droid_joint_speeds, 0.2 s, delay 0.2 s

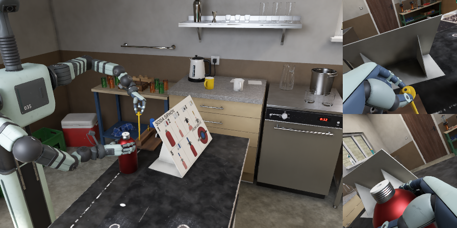R joints 68 5 49 86 -48 29 -24, 446 190 158, 0 99 -14, 100 0 0, 79, tips 14 -4 105, 18 86 105, 4 90 105, -10 90 102. L joints 91 111 80 114 37 -11 -61, 380 431 215, 11 -51 -85, -98 -22 1, 4, tips 13 -29 105, 13 -56 106, 5 -37 55, -8 -34 50. Torso joints 842. Base. Camera 1128 -721 788, -39 83 -40, 91 42 -2

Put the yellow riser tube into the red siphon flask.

[0.00, 0.00, 0.00, 0.00, 0.00, 0.00, 0.00, 0.20, -0.005, 0.001, -0.001, 0.000, 0.000, 0.000, 0.000, 0.000, 0.000, -0.005, -0.003, 0.004, 0.11, 0.05, 0.53, 0.10, 0.55, -0.12, 0.21, 1.00, 0.000, 0.000, 0.000, 0.000, 0.000, 0.000, 0.000, 0.000, 0.000, 0.000, -0.005, -0.004, 0.000, 0.000, 0.000, 0.00]
